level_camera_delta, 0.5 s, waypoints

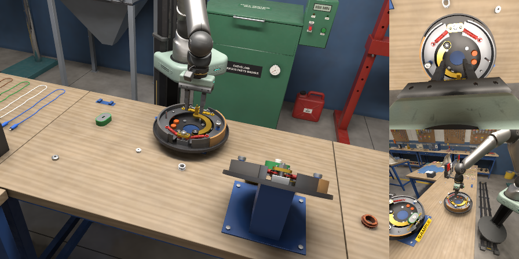R 38 567 971, -2 100 -8, -96 0 27, 42. Base. Camera 1507, 4 56 83, 100 -7 0

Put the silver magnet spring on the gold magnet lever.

R473519367508500497500 B500500500
